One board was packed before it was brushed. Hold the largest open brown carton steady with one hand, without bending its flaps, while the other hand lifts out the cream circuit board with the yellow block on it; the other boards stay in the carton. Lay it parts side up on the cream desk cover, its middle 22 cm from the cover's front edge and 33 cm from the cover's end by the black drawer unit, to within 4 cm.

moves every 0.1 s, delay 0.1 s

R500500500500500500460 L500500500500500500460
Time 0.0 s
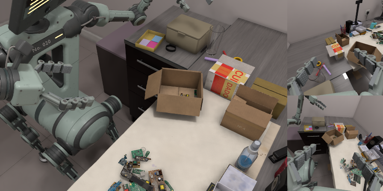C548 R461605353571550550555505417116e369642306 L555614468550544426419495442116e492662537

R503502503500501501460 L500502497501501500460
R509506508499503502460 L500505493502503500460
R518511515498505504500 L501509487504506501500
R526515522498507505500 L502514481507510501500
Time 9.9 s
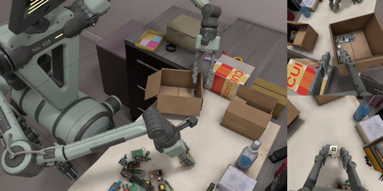C548 R534675343547587512524500403038e423640321 L556659415492585448401500515036e510590514

R487470497 L502473516
R484464497 L503467520
R483462495 L503465522
R484463496 L503467520
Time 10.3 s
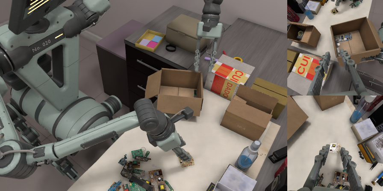C548 R528661341547587512524500403038e419634317 L557646423492585447401500515036e506589520

R486468496e495489496 L502471518
R490477497 L502479513
R493485498 L501486508
R497493499 L501493504
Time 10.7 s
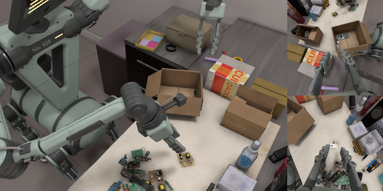C548 R522648339547587512524500403038e417630316 L558635430492585448401500515036e503588523

hold
hold
hold
hold
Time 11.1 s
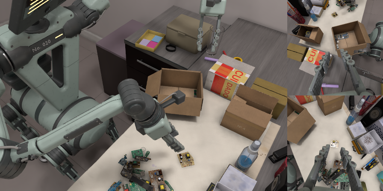C548 R522647339547587512524500403038e417629316 L558634431492585448401500515036e503588523

hold
hold
hold
hold
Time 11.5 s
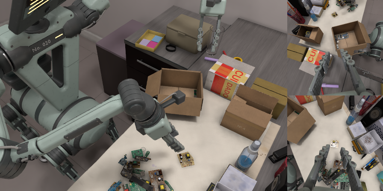C548 R522647339547587512524500403038e417629316 L558634431492585448401500515036e503588523

hold
hold
hold
hold
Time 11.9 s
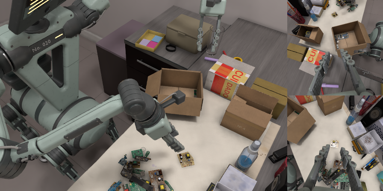C548 R522647339547587512524500403038e417629316 L558634431492585448401500515036e503588523

done
